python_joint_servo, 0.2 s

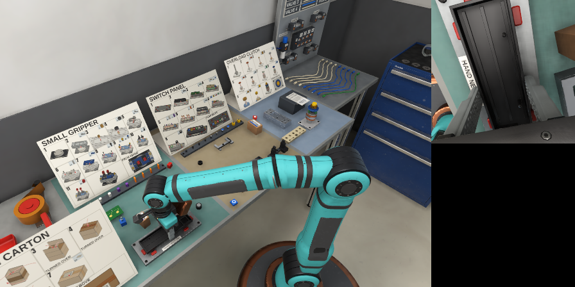R joints -50 -4 112 0 72 136, 409 415 40, 0 0 -100, 100 7 0, 55. Base. Camera -146 615 975, 59 -45 -67, -61 -80 0
arm.servo_j([-0.873, -0.071, 1.947, -0.002, 1.264, 2.370])
arm.gripper.move(0.055)
base.move(0.000, 0.000, 0.000)

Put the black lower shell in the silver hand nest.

arm.servo_j([-0.871, -0.073, 1.948, -0.002, 1.264, 2.368])
arm.gripper.move(0.045)
